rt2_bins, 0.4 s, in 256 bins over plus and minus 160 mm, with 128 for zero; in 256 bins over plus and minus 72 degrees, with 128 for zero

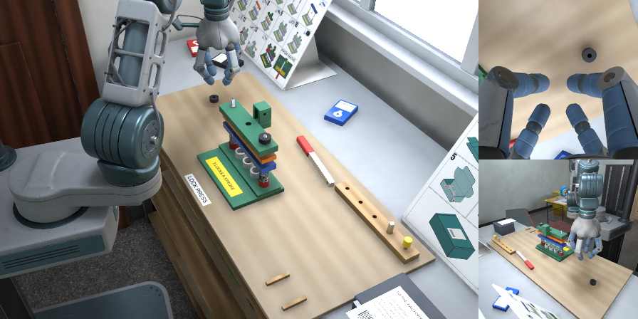R 484 297 137, -1 -1 -100, 92 39 -1, 37, tips 0 -28 158, 27 0 158, 0 28 157, -28 0 157. Base. Camera 217 -793 826, 21 72 -66, 96 -29 -2

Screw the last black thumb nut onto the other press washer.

0 126 171 94 128 129 166 197 128 128 128 128 128 128 128 128 128 128 128 128 128 128 128
